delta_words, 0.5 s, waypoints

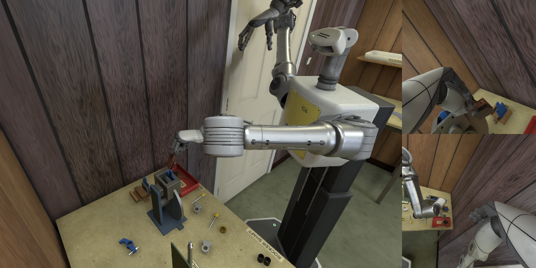R 237 163 946, 0 100 0, -99 0 -10, 104, tips 9 -10 133, 25 112 135, 7 113 135, -11 113 131. L -95 561 736, -47 88 -6, 84 47 26, 0, tips 17 -44 134, 19 -58 135, 7 -49 68, -11 -47 60. Base. Camera 817, 2 53 85, 100 -3 0

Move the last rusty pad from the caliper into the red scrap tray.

R away 1 tipaway 0 L right 33 down 125 away 53 tipnear 6 cw 17 tipleft 19t504472487i504525487m500500500r500500500 B500500500
